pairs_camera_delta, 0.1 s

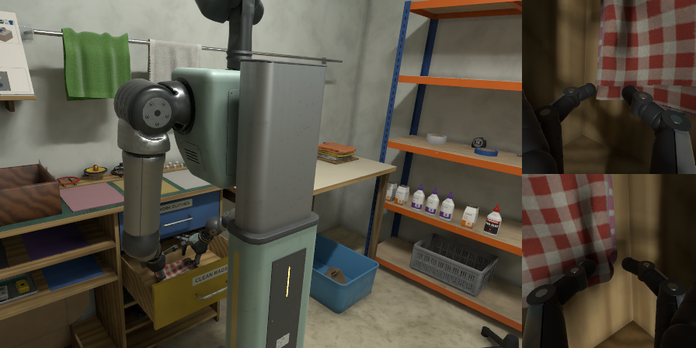R -326 366 1524, -59 65 47, -50 -76 42, 29, tips 0 -24 145, 23 103 129, 0 22 147, -23 103 129. L -420 389 1435, -10 53 84, 51 76 -41, 29, tips 0 24 145, 23 -101 131, 0 -23 147, -23 -101 131. Base. Camera 1286, 6 -96 -29

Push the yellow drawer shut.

R: position x=+2 y=-6 z=-4 rotation rx=-0.2 ry=+0.0 rz=-0.1 grip=+1 thumb thumb_x=+0 thumb_y=+0 thumb_z=+0 index index_x=+0 index_y=+0 index_z=+0 middle middle_x=+0 middle_y=+0 middle_z=+0 ring ring_x=+0 ring_y=-1 ring_z=+1 | L: position x=+2 y=-5 z=-3 rotation rx=-0.4 ry=+0.1 rz=-0.3 thumb thumb_x=+0 thumb_y=+0 thumb_z=+0 index index_x=+0 index_y=-2 index_z=-2 middle middle_x=+0 middle_y=+0 middle_z=+0 ring ring_x=+0 ring_y=-3 ring_z=-3 | base forward=+0 left=+0 turn_left=+0.0
